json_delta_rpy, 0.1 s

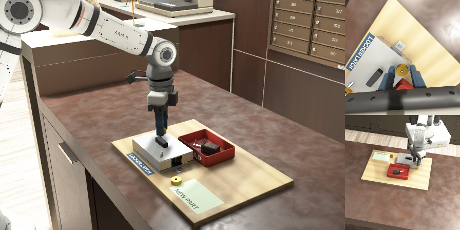R 536 -216 70, -1 0 -100, 93 38 -1, 34. Camera -272 -832 560, 74 53 -40, 57 -82 -2

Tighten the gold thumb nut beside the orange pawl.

{"arm": {"position": {"x": -0.6, "y": -0.6, "z": 0.8}, "rotation": {"roll": 0.0, "pitch": 0.1, "yaw": 10.8}, "grip": 0.00}}
